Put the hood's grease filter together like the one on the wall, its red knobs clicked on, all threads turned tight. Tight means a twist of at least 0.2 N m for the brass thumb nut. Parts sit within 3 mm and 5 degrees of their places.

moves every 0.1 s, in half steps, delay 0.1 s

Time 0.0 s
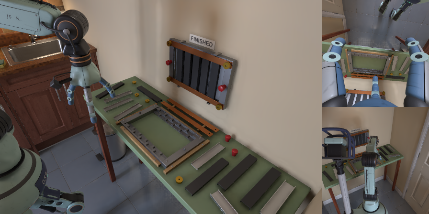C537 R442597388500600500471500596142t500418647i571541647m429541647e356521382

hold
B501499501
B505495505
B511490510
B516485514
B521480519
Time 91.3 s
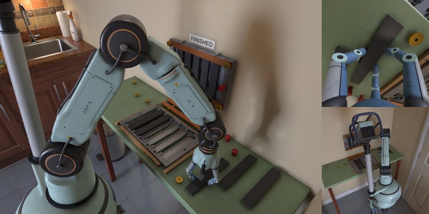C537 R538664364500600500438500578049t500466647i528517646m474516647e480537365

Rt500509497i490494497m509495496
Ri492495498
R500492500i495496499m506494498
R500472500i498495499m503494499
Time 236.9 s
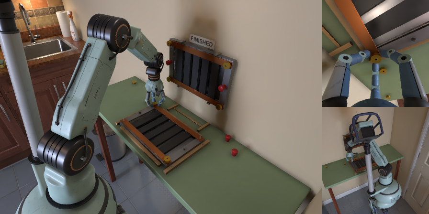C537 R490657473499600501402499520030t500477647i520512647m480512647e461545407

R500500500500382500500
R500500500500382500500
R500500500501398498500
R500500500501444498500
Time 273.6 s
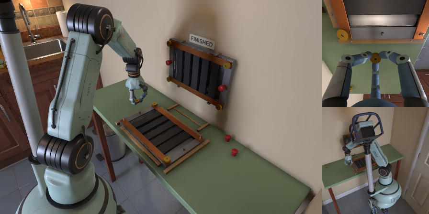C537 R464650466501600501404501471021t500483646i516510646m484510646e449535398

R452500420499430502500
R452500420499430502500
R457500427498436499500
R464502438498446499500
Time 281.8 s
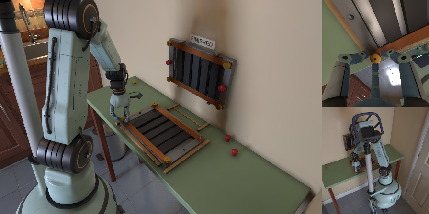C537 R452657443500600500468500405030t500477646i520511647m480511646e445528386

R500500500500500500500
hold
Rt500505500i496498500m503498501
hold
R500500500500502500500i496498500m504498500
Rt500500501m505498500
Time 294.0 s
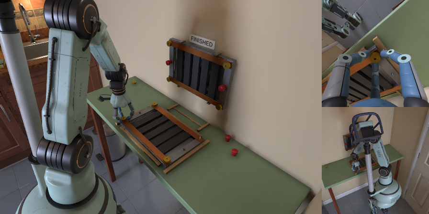C537 R452657443500600500528500596029t500477647i519511646m480511646e445528386

R500500500500380500500
R500500500500382500500
R500500500500382500500
R500500500498382499500
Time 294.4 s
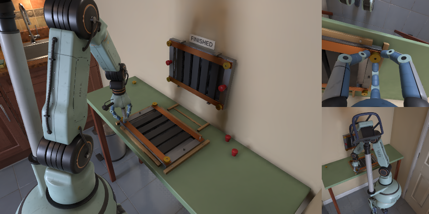C537 R452657443500600500452500588029t500477647i519511646m480511646e445528386

R500500500500382500500
R500500500500382500500
R500500500500382500500
R500500500500384500500
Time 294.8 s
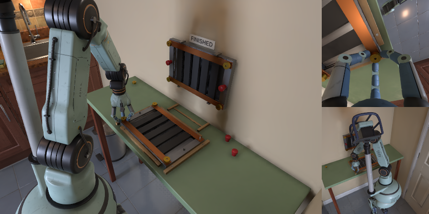C537 R452657443500600500400500506029t500477647i519511646m480511646e445528387

R500500500500382500500
R500500500500382500500
R500500500500380500500
R500500500502390501500
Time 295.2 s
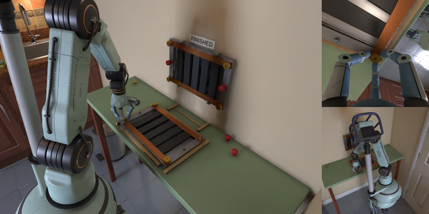C537 R452657443500600499425500434029t500477647i519511646m480511646e445528387

R500500500502430501500
R500500500500476500500
hold
hold
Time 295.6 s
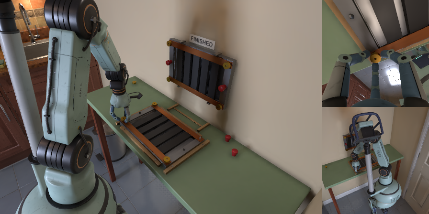C537 R452657443500600500468500405029t500477647i519511646m480511646e445528387

Rt500505500i496498500m504498500
hold
R500500500500502500500t500505500i496498500
Rt500501500i501500500m501499500
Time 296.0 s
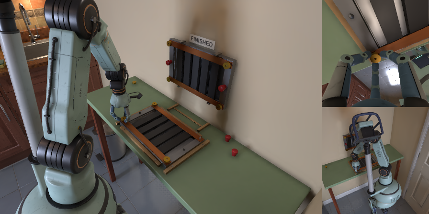C537 R452657443500600500467500405024t500481647i517510647m483510647e445528387

R500500500500502500500t500507497i491494496m508495496
R500500500500510500500t500514493i482489490m517490490
R500500500500548500500t500519489i475486484m524486485
R500500500500588500500i477487485m522487486
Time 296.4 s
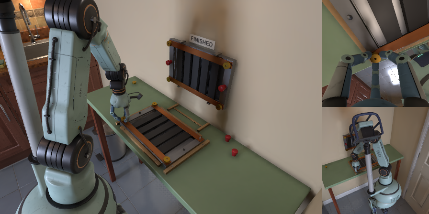C537 R452657443500600500453500412020t500482646i516509646m485510646e445528387

R500500500500606500500t500518490
R500498500500610500500t500518491m520486487
R500498500500610500500
R500498500500610500500
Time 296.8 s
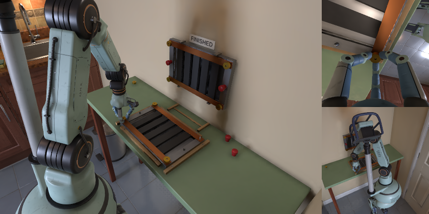C537 R452657443500600500404500473020t500483646i515509646m485510646e445528387

R500498500500612500500
R500498500500610500500
R500498500500610500500
R500498500500608500500
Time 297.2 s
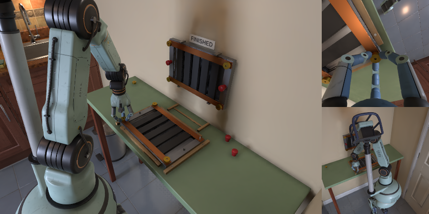C537 R452657443500600500416500554020t500482646i515509646m485509646e445528387

R500498500500610500500
R500498500500610500500
R500498500500608500500
R500498500499610502500m519484487
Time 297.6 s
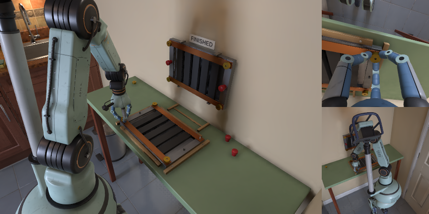C537 R453657443501600500483500598020t500482646i516508646m486510645e445528387

R498498499499610502500
R498498499500612500500
R498498499500612500500
R499498502500612500500
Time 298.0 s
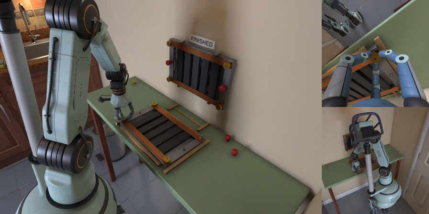C537 R453657443500600500561500579020t500482646i516508646m486510646e445528387

R499498502500610500500i476490486m518483487
R499498502500610500500
R499498502501612498500
R499498502501610498500
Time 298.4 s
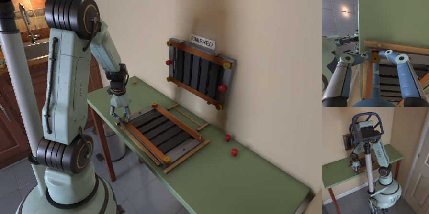C537 R453657443500600499598500519020t500482646i516508646m485510646e445529387

R499498502500612500500
R500498500500612500500
R500498500500610500500
R499498502500610500500
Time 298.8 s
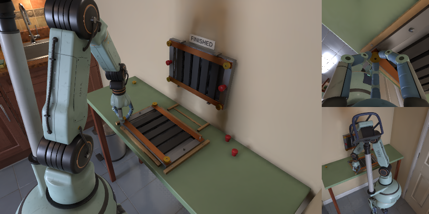C537 R452657443500600500580500440020t500482646i516508646m485510646e445528387

R502498501500610500500
R500498500501602498500m518483486
R500498500501566498500
R500498500500524500500i475491485
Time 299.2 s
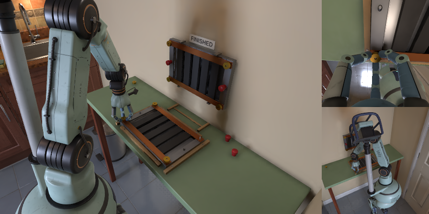C537 R452657443500600500514500401020t500482646i517507646m486509645e445528387

hold
R503498499i474492485m517485488
Rt500514493i480492490m513489492
R501498498500500500500t500505498i493498497m505496498
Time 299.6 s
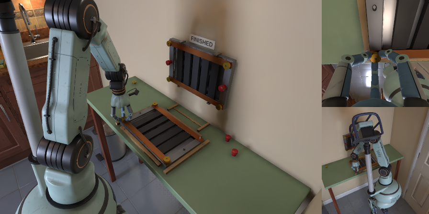C537 R452657443500600500512500401019t500483646i517507646m485507645e445528387

R501500498500490500500t500499500i501500500m500501500
R503500499500448500500t500497500i503502500m498502500
R503500499500406500500
R501500498500386500500
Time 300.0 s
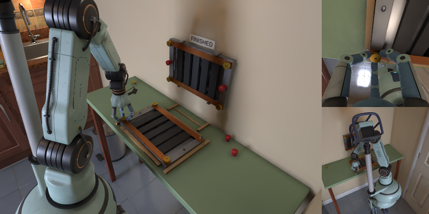C537 R452657443500600500547500412026t500480646i520509646m482508646e445528387

R500500500500380500500
R500500500500380500500
R500500500500382500500
R500500500500382500500
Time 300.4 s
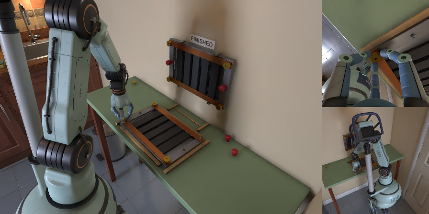C537 R452657443500600500596500472027t500479646i521509646m482509645e445528387

R500500500500384500500t500499500
R500500500500384500500
R500500500500382500500
R500500500500382500500
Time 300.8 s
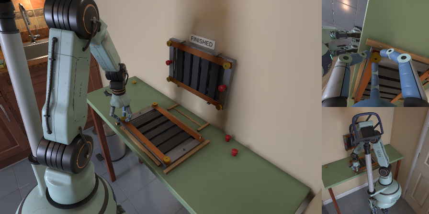C537 R452657443500600500576500565027t500478646i521509646m482509645e445528387

R500500500500382500500
R500500500500380500500
R499500502500384500500
R499500502500382500500
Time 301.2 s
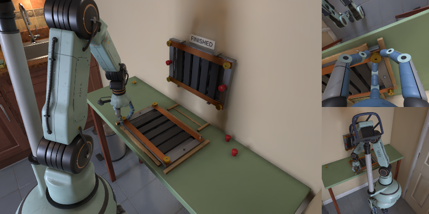C537 R452657443500600500498500600027t500478646i521509646m482509645e445528387

R500500500500380500500
R500500500500380500500m501501500
R500500500500382500500
R500500500500384500500m501500500
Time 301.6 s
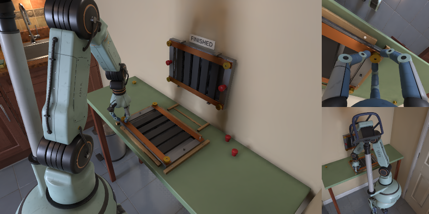C537 R452657443500600500428500569028t500478646i521509646m482509646e445528387

R500500500500382500500
R498500499501382498500
R498500499501392498500
R500500500500430500500
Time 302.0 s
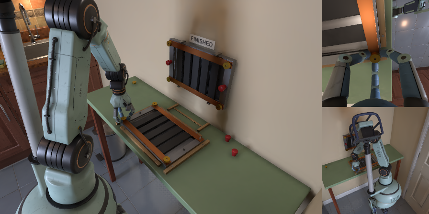C537 R452657443500600500401500489027t500478646i521509646m482509646e445528387

R500500500500474500500
hold
hold
R501500498500502500500t500504500i495500500m503499501
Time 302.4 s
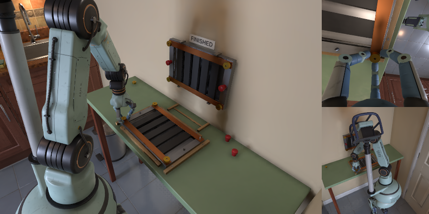C537 R452657443500600500405500468027t500478646i521509646m482509646e445528387

hold
R500500500500502500500t500504500i495499500m499502500
Rt500499500i495498500
R500502500500502500500t500501499i499500499m502499499
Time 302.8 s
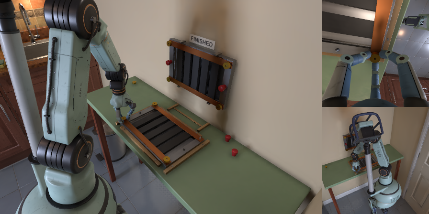C537 R452657443500600500405500470024t500480647i517509647m482510647e445528386

R500502500500508500500t500508496i491495495m512493495
R500500500500532500500t500515493i484491490m519489491
R500500500500558500500t500513495i486492493m515491493
R500500500500570500500t500514494i484492491m516489491
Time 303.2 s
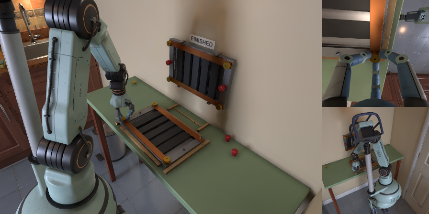C537 R452657443500600500400500493021t500481646i517507646m486511646e445528387

R501500498499572502500t500516493i480492489m516485490
R499500497499574502500t500518491i476493487m516483488
R498498499500572500500t500515493i478496490m514482490
R500498500500572500500t500516492i477498489m515478488
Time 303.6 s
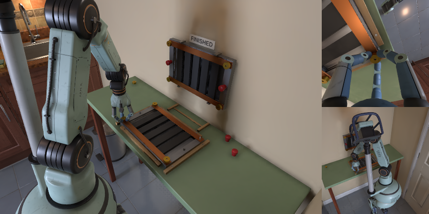C537 R452657443500600500408500539019t500482646i516502645m488514645e445529387

R500498500500574500500t500518491i475500488m515475486
R500498500500574500500i474501487m515474485
R500498500500572500500m515473485
R500498500500572500500i475501487m516473484
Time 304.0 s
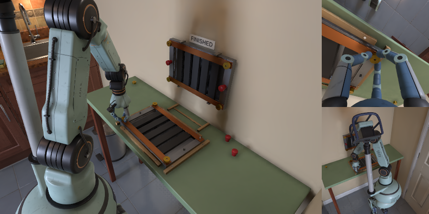C537 R452657443500600500441500581019t500483646i516502645m488514646e445528387

R502498501499568502500i474501487m515472484
R502498501499552502500t501518491i474502488m515471484
R501498498500536500500
R501498498500528500500t501518490i473504487m514470483
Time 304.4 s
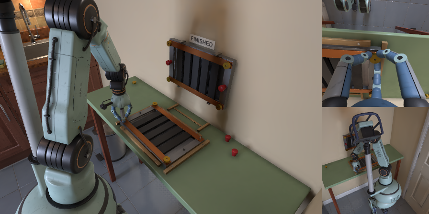C537 R452657443500600500481500598018t500483646i515503645m487513646e445529387

R501500498500526500500
R503500499500524500500t501517491i476500487m520474482
R503498499500526500500t501516492i477498488m524480483
R503498499500544500500
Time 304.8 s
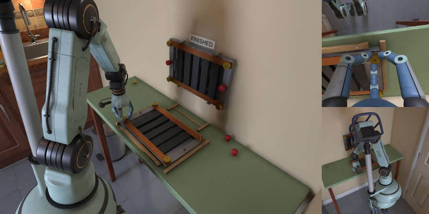C537 R452657443500600500499500600019t500484645i513507645m480507647e445528387

R503498499500560500500
R503498499499552502500
R503498499499534502500
R502498497500528500500i475500487m524479482
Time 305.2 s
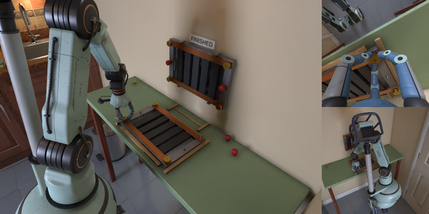C537 R452657443500600500534500594019t500484645i514506645m481508647e445528387

R500500500500496500500
hold
Rt500515492i475501488
hold
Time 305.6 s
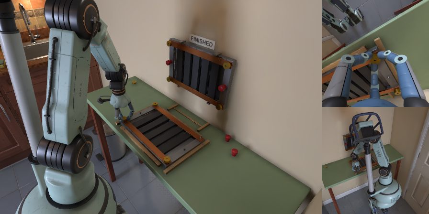C537 R452657443500600500534500594019t500484645i513507645m480508647e445529387

hold
R501500498500508500500t500516492i475500487m526479481
R501500498500516500500t500517491i474499486m527479479
R501500498500518500500m528479479
R503500499500516500500t500516491
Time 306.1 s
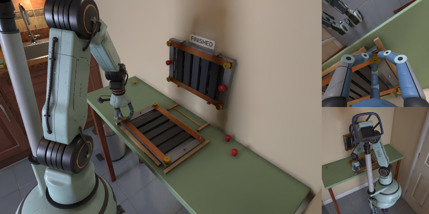C537 R452657443500600500540500592019t500484645i514506645m481509647e445529387

R500500500500498500500i473501486
hold
hold
hold
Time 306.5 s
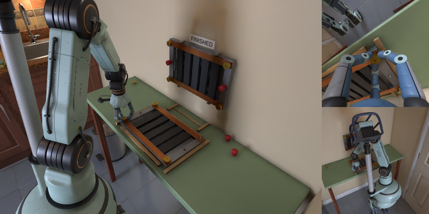C537 R452657443500600500540499592019t500484645i514506645m481509647e445528387

hold
Rt500513493i478496488m524481482
Rt500506497i491499496m511491494
Rt500499500i500501500m499500500
Rt500497500i502502500m498501500
Rt500496500i503503500m496502500
Rt500493500i507506500m495503499
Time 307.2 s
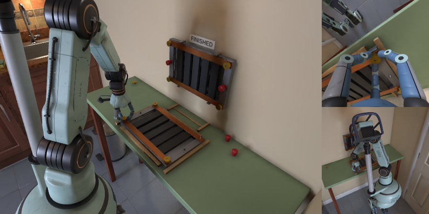C537 R452657443500600500541499591023t500482646i516506646m480511647e445528387

Rt500494501i507507501
Rt500495501i505505501m499501500
Ri502502501m501500500
hold
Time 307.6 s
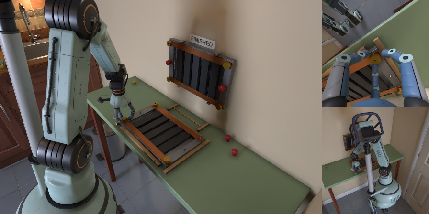C537 R452657443500600500541500591036t500475646i523513647m476513647e445528387

R500498500
R500488500
R500474500
R500472500
R500476500
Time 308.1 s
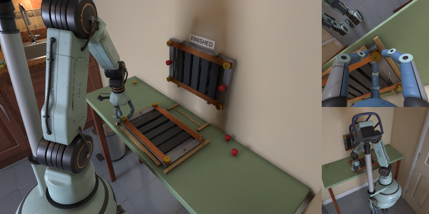C537 R452654443500600501541499591036t500474646i523513647m477513646e444528385

R500486500
hold
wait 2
B500503500
B501508500
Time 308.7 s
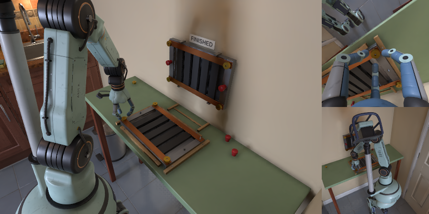C537 R452651443500600500541500591036t500474646i523513647m477513646e444527383

B502515499
B502522499
B503527499
B503530499
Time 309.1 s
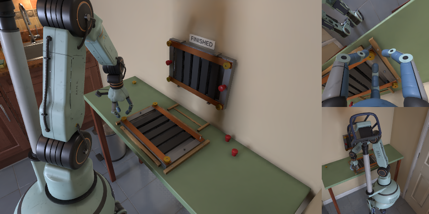C537 R449651448500600501541499591036t500474646i523513647m477513646e441527387

B503532498
B504533498
B504534499
B503531499
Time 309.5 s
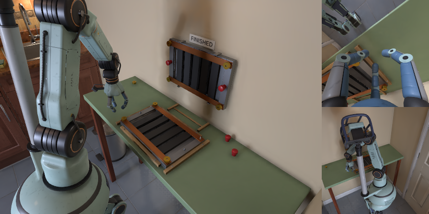C537 R441651461500600500542499591036t500474646i523513647m477513646e431527402

B503527499
B502522499
B502517499
B501511499
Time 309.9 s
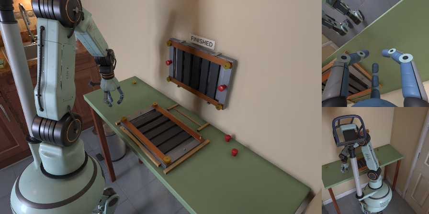C537 R435651471500600500542500591036t500474646i523513647m477513646e426527411

hold
hold
R503498499 B500500500
R506500520500494500500
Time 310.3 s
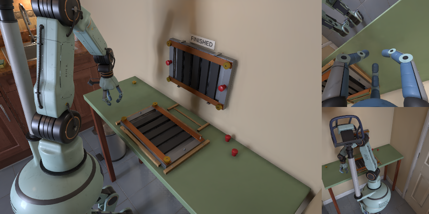C537 R434651472500600500542500591036t500474646i523513647m477513646e425527412

R510502547500486500500
R522502573500476500500
R530500590500470500500
R531500600500468500500
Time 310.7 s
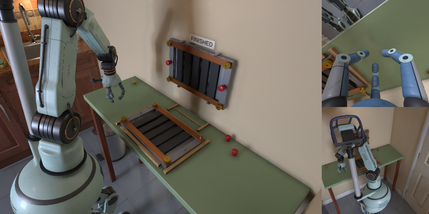C537 R437651482500600500532500595036t500474646i523513647m477513646e426530419

R530500605500468500500
R530500605501468498500
R530500602503468499500
R531500600503468499500
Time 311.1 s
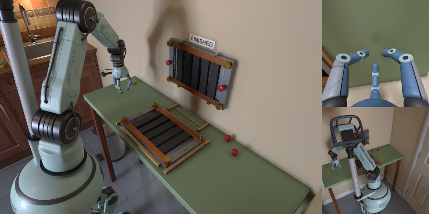C537 R444651507500600499505501600036t500474646i523513647m477513646e431542438

R531500603503466499500
R531502603500466500500
R530502602500468500500
R530500595503472499500
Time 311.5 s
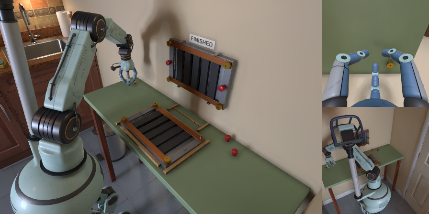C537 R451651529499600499480501598036t500474646i523513647m477513646e434558453

R525498583503474499500
R519498560503482499500
R511500538503490499500
R505500518503494499500
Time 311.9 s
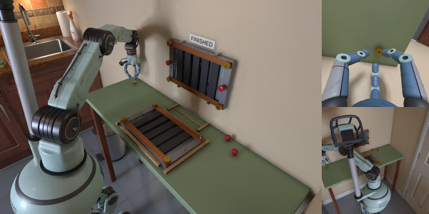C537 R456651543499600499465501594036t500474646i523513647m477513646e435570461

hold
hold
hold
hold
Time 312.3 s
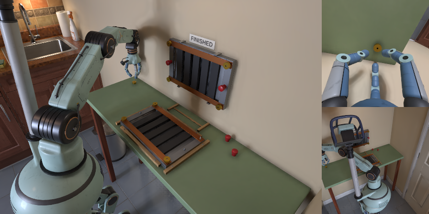C537 R456651545500600500463500593036t500474646i523513647m477513646e435573463

R494512501500504500500
R490526501500508500500
R491534499
R494536498499504497500
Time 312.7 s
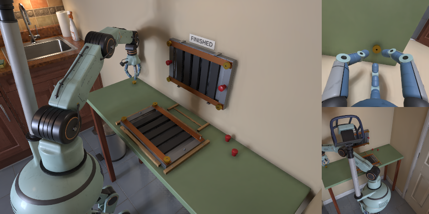C537 R455654546500600500465500594036t500474646i523513647m477513646e435573463

R497532501
R498528499
R500524500
R500518500
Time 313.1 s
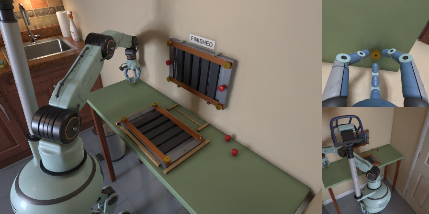C537 R454662545501600500467500594036t500474646i523513647m477513646e434576464

R500510500
hold
hold
hold
